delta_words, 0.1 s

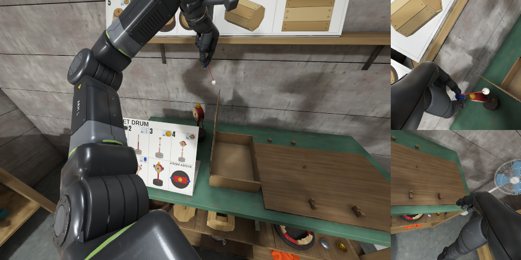R 438 320 47, 0 100 0, 74 0 67, 96, tips 15 -12 123, 21 106 124, 4 106 125, -13 107 122, -28 104 102. L 33 119 517, -10 98 16, -57 7 -82, 3, tips 16 -33 124, 17 -57 126, 7 -45 63, -10 -43 56, -22 -42 51. Base. Head 48 38. Camera 598, -1 63 78, 100 2 0

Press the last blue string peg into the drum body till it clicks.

R left 5 up 2 away 1 tipaway 0t500500500 L left 5 away 1 tipaway 0 close 3t502487496i502512495m500500500r500501500l500500500 B490518493 E500500
